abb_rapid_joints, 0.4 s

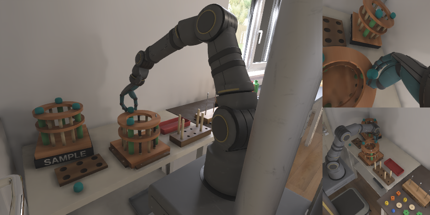R joints 22 23 25 96 6 43 -38, 522 36 170, -18 -12 -98, 81 55 -22, 30, tips 13 18 104, 20 60 105, 6 61 106. Torso joints 537. Base. Camera -122 392 442, 73 -60 -34, -62 -78 3
MoveAbsJ [22.1,23.1,25.3,96.2,5.8,42.5,-38.2], vmax, fine, tool0;
g_MoveTo 30.4;
Set_thumb [12.6,17.7,104.4];
Set_index [20.3,60.4,105.3];
Set_middle [5.8,60.8,105.5];
Set_torso [536.9];
Set_base [0.0,0.0,0.0];

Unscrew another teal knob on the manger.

MoveAbsJ [-7.6,18.6,0.1,100.0,-21.3,42.9,48.8], vmax, fine, tool0;
g_MoveTo 29.9;
Set_thumb [12.4,17.6,104.4];
Set_index [20.3,59.8,105.3];
Set_middle [5.7,60.9,105.5];
Set_base [-0.1,0.0,0.0];
